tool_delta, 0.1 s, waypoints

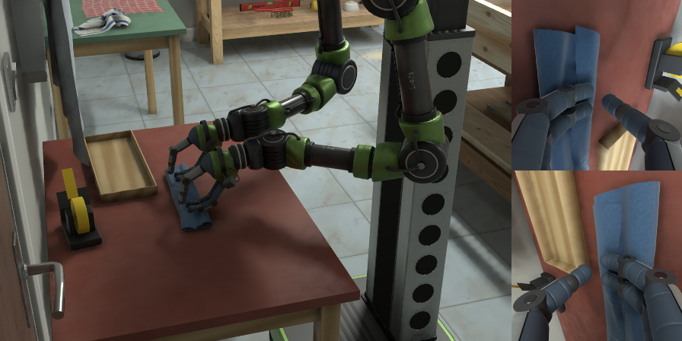R -211 852 1637, -68 71 -18, 69 71 18, 8, tips 0 -14 145, 12 12 147, -12 11 147. L -168 851 1484, -68 71 -18, -69 -71 -18, 9, tips 0 14 146, 12 -12 146, -12 -11 147. Base. Camera 1650, -1 46 89, 100 1 0

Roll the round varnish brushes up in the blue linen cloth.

R500497496499500500506t500500500i500505501m500508502 L500497502501500500507t500500499i500493501m500492501 B500500501
